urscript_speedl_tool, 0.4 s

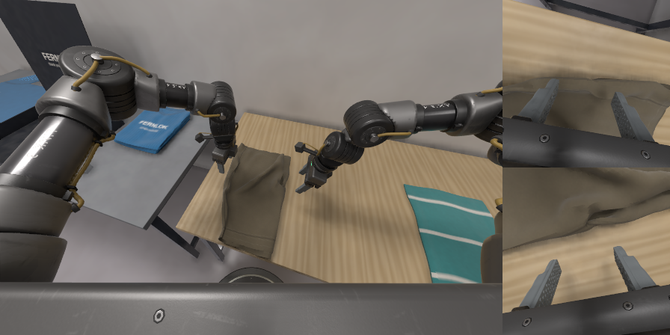R 181 508 336, -26 96 15, 30 -6 95, 71. L -104 526 436, -8 99 8, 32 -5 95, 70. Base. Head 0 52. Camera 1417, 0 79 62, 100 0 0

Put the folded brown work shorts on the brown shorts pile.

speedl(in_tool([0.076, 0.015, 0.125, 0.14, 0.11, 0.04]), a=5) # right
rq_move(91) # right
speedl(in_tool([-0.055, 0.000, 0.064, 0.10, 0.33, -0.01]), a=5) # left
rq_move(92) # left
set_base([0.000, 0.000, 0.000])
set_head([0.00, 0.00])
